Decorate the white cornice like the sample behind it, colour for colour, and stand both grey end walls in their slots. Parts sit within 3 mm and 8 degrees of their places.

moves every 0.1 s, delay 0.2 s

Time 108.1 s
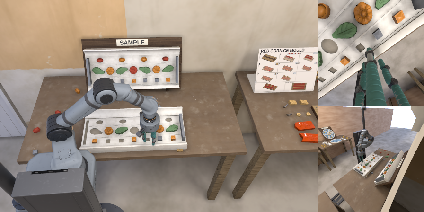C550 R487804446500600500600500508043e442692435

R466507477499516501500
R474510482499515501500
R485512489499513501500
R493512496500510501500
R498508499
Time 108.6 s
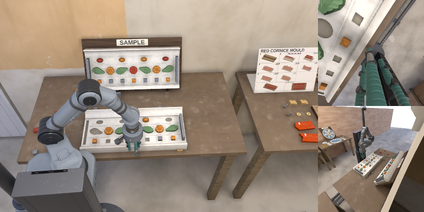C550 R467806433500600500598500478043e430686427

hold
hold
hold
R498493502
R492487504500501500500
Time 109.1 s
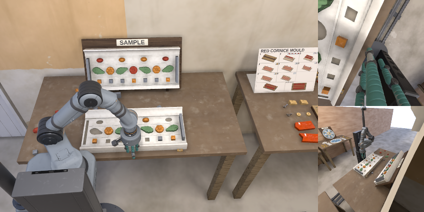C550 R465810432499600500595501469043e432688426

R477490509
R463496515500501500500
R454499520
R450500522500501500500
R448500522
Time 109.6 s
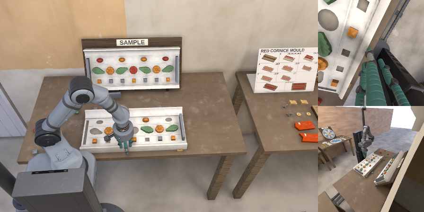C550 R454806437500600500595500468043e424683427

R448500522500501501500
R448500522500502501500
R449500523e466498507
R449500523500501501500
R448500522500501501500
